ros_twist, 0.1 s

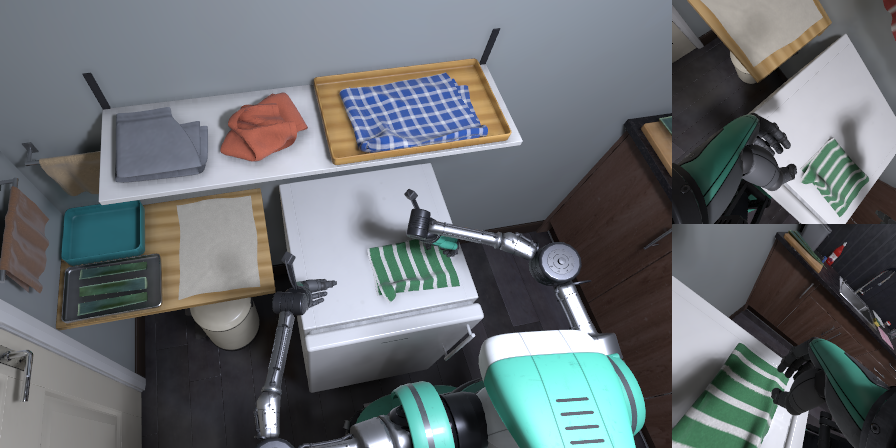R 525 -13 148, 0 3 -100, 4 -100 -3, 25, tips 15 27 124, 21 67 125, 4 66 125, -12 67 122, -27 69 110. L 455 322 171, 22 -84 -49, -35 -54 76, 24, tips 15 -27 124, 21 -66 125, 4 -66 125, -12 -67 121, -27 -69 109. Base. Camera 19 432 1360, 45 -13 -88, -19 -98 4

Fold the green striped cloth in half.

right_twist: {linear: {x: 0.002, y: 0.022, z: 0.002}, angular: {x: -0.08, y: 0.03, z: -0.02}}
right_gripper: {position: 0.025}
right_thumb: {thumb_x: 0.000, thumb_y: 0.000, thumb_z: 0.000}
right_index: {index_x: 0.000, index_y: 0.000, index_z: 0.000}
right_middle: {middle_x: 0.000, middle_y: 0.000, middle_z: 0.000}
right_ring: {ring_x: 0.000, ring_y: 0.000, ring_z: 0.000}
right_little: {little_x: 0.000, little_y: 0.000, little_z: 0.000}
left_twist: {linear: {x: -0.004, y: 0.004, z: 0.011}, angular: {x: 0.00, y: -0.04, z: 0.00}}
left_gripper: {position: 0.024}
left_thumb: {thumb_x: 0.000, thumb_y: 0.000, thumb_z: 0.000}
left_index: {index_x: 0.000, index_y: 0.000, index_z: 0.000}
left_middle: {middle_x: 0.000, middle_y: 0.000, middle_z: 0.000}
left_ring: {ring_x: 0.000, ring_y: 0.000, ring_z: 0.000}
left_little: {little_x: 0.000, little_y: 0.000, little_z: 0.000}
cmd_vel: {linear: {x: 0.000, y: 0.000}, angular: {z: 0.00}}
